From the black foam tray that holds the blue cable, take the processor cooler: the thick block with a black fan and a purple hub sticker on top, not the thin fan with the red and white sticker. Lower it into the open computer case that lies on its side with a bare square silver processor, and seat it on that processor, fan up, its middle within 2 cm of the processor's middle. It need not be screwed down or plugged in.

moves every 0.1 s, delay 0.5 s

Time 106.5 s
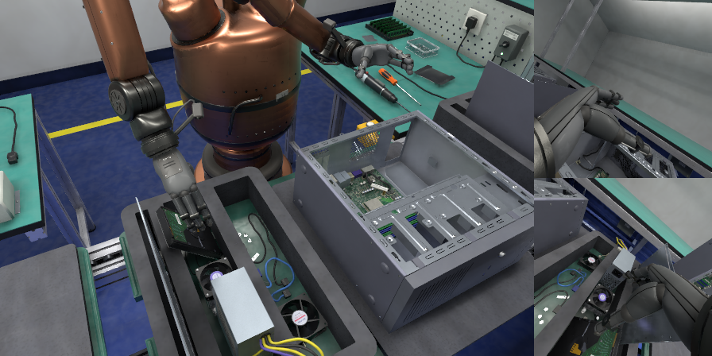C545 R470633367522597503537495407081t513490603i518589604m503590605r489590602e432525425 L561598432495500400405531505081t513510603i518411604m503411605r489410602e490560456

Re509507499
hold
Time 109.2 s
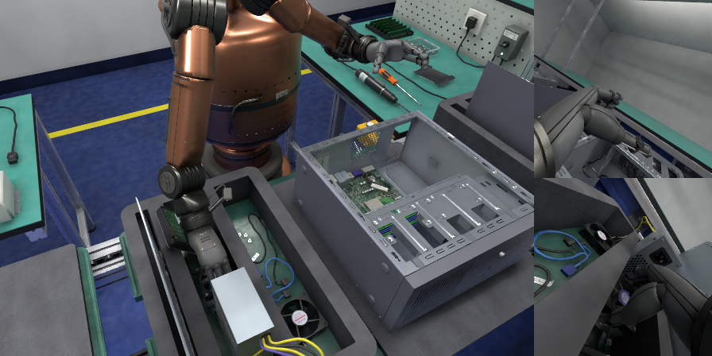C545 R478672353507599485545483412065t513501605i517578605m503578605r489579602e470565417 L572597436495500400405531505081t513510603i518411604m503411605r489410602e500565453

R499447504e494451509 L537497514
R498448504e491452511 L532497512
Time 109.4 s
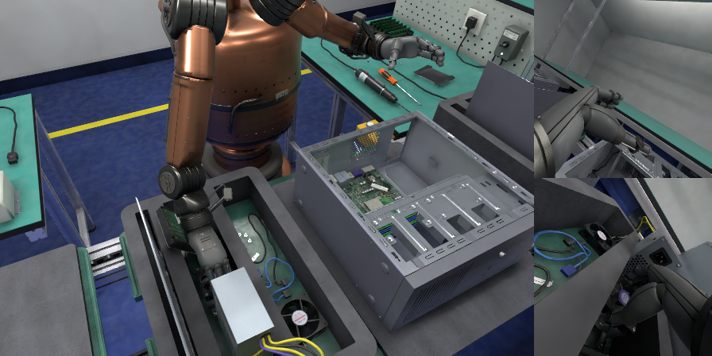C545 R478672353507599485545483412065t514501605i517578605m503578605r489578602e470565417 L582597440495500400405531505081t513510603i518411604m503411605r489410602e507570451

R497455504e491460511 L524497509
R498463503e492469510 L517498507
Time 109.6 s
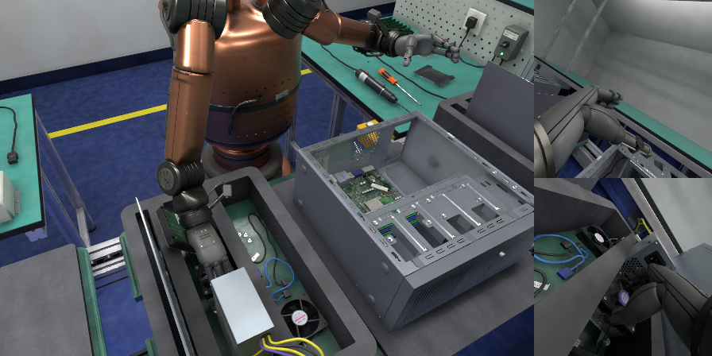C545 R478668353508599485545483412065t514501605i517578605m503578605r489578602e470561417 L590596442495501400405531505081t513510603i518411604m503411605r489410602e515576451

R499479502e494482506 L509499504
R499492501
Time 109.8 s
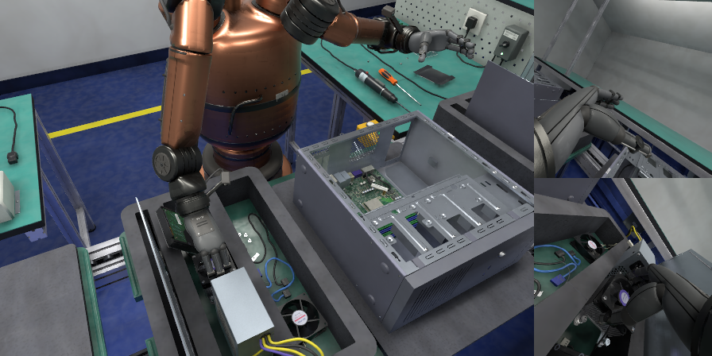C545 R478658353508598484545483413065t514501605i517578605m503578605r489578602e470552418 L600595446495500400405531505081t513510603i518411604m503411605r489410602e524578451

hold
R500499500
